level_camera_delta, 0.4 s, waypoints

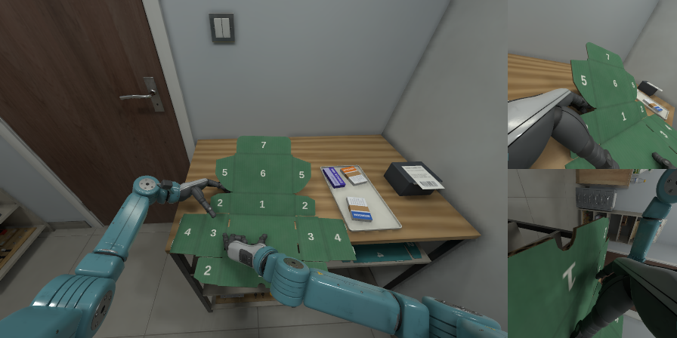R -28 542 291, 3 57 82, -100 -1 4, 73, tips 11 -13 122, 13 107 123, 6 43 75. L -108 503 398, 82 46 -33, -31 -11 -94, 96, tips 15 12 123, 21 -106 124, 2 -106 125. Base. Head -2 42. Camera 550, 0 67 74, 100 0 0

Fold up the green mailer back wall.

R504512501498501498485t517502501i509495503m500500500 L489469469503526505500t500500500i501499500m501500500 B500500500
